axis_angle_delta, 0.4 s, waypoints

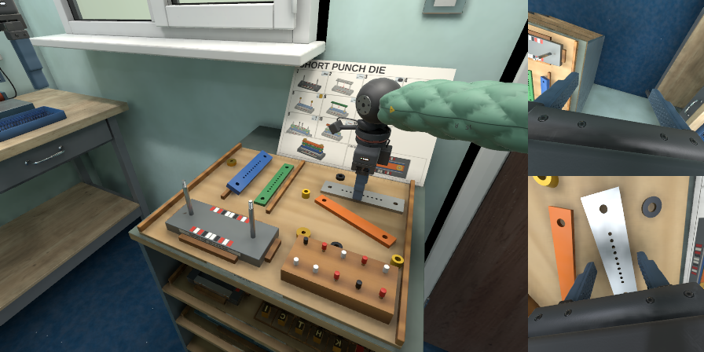R 871 -186 42, 0 0 -100, 100 -9 0, 64. L 589 404 324, 0 0 -100, 0 100 0, 110. Base. Camera 309 -171 431, 76 32 -56, 37 -93 -3

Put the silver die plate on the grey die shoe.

right position: 0.0 0.1 -1.9
left position: 0.0 0.0 0.0; rotation: -0.90 0.44 -0.01 0.1
base: 0.0 0.0 0.0
